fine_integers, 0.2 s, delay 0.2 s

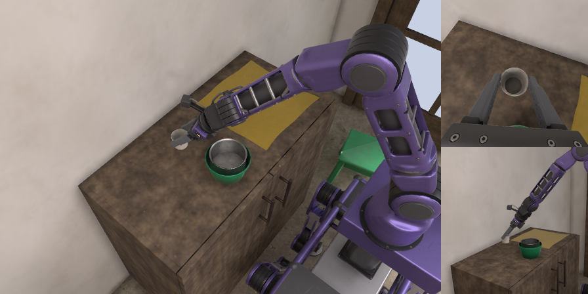R 181 -577 117, 17 -63 -76, -96 -27 1, 49. Camera 620 -56 964, -46 -39 -80, -64 76 0
18106,-57708,11661,20764,-15668,7637,4882

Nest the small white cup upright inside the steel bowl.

14580,-50678,15389,20598,-15858,7560,4515
